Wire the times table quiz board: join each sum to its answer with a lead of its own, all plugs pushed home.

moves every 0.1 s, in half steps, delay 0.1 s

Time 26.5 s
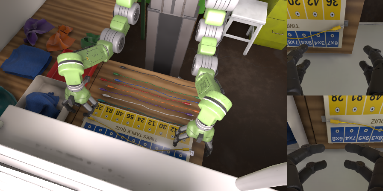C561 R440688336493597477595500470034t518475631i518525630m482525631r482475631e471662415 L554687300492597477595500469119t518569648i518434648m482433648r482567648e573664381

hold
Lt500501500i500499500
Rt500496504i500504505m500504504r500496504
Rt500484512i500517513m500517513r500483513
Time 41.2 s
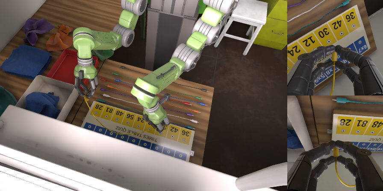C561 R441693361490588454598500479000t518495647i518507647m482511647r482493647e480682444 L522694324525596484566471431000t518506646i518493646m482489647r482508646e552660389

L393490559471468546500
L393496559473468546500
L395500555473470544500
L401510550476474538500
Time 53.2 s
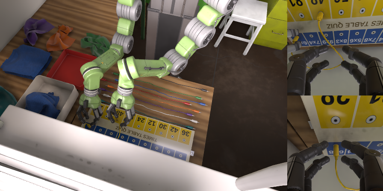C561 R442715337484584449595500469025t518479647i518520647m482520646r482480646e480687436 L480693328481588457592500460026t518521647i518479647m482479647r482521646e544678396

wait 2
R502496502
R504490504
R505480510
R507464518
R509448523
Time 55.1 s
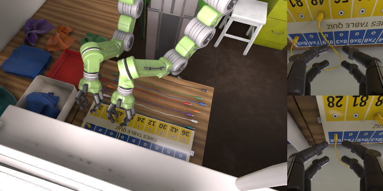C561 R445697346484585449595500469026t518479647i518521647m482521646r482479646e481684439 L481693329481588457592500460026t518521647i518479647m482479647r482521646e544678398

B460505495
B470503497
hold
hold
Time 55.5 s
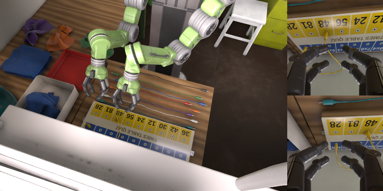C561 R451695364483584449595500468026t518479647i518521647m482521646r482479646e487684454 L486691347480588456591500459026t518521647i518479647m482479647r482521646e550678412

hold
hold
hold
hold
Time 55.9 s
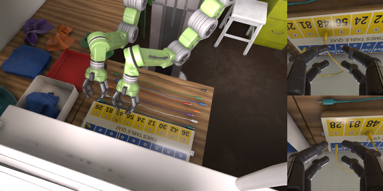C561 R449697360483585450595500468026t518479647i518521647m482521646r482479646e486684453 L485694343481589458591500459026t518521647i518479647m482479647r482521646e549678412

hold
hold
hold
hold
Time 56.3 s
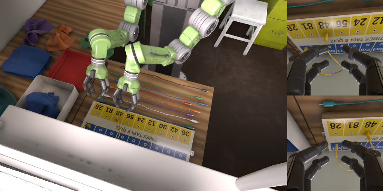C561 R450696363483584449595500468026t518479647i518521647m482521646r482479646e487684454 L486692345480588457591500459026t518521647i518479647m482479647r482521646e550678412

R502500504506496504500 L516498501502502496500
R507498510512490507500 L536496504504506492500
R509500513523482511500 L564498500507510484500
R509504513533476516500 L586500497509516477500
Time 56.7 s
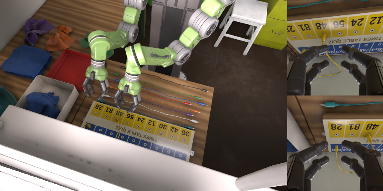C561 R450697362483586452596503471026t518479647i518521647m482521646r482479646e486684453 L488693345482589459590498457026t518521647i518479647m482479647r482521646e551678412

R511508515541470521500 L608502491512520471500
R513510517548464525500 L622504490516522465500
R515512517552462525500 L628502492518522463500
R515510517552462527500 L630502494516524461500
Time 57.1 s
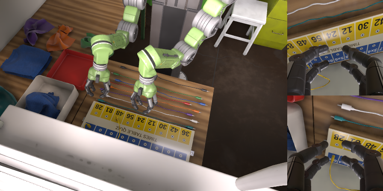C561 R452699366478594473597522495026t518479647i518521647m482521646r482479646e486678447 L509693344495594468582486445026t518521647i518479647m482479647r482521646e557677410

R515510517552462527500 L630504494516524461500
R515510517552462527500 L626506494516522461500
R517512515552464527500 L624506492516522463500
R517514513552464527500 L620508493516522463500
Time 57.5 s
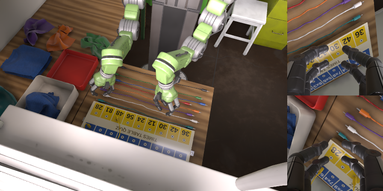C561 R454701370463593500588535532026t518479647i518521647m482521646r482479646e489670441 L536694343515596478566474430026t518521647i518479647m482479647r482521646e566670412

R517514513552462525500 L618512493516522463500
R517514513552462525500 L616514493514522463500
R519516513552462525500 L606520493512520467500
R521518515550462525500 L594524496512518471500
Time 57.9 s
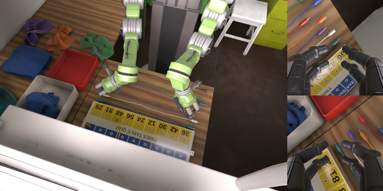C561 R457704373444580521568531566026t518479647i518521647m482521646r482479646e494664437 L560697341535592484547468417026t518521647i518479647m482479647r482521646e573666414

R521524513548464525500 L574526497509514477500
R519528513546466523500 L554526499505510484500
R515532511539470520500 L532520500503506490500
R513534511531476516500 L516512501502502494500
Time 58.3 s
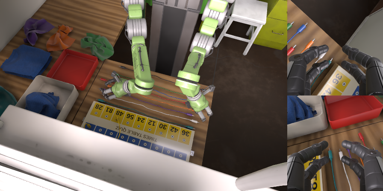C561 R461708376424559528543513589026t518479647i518521647m482521646r482479646e499663434 L577702340547587486533468411026t518521647i518479647m482479647r482521646e577670417

R509530509521484511500
R506522506512490507500
R502512504
hold
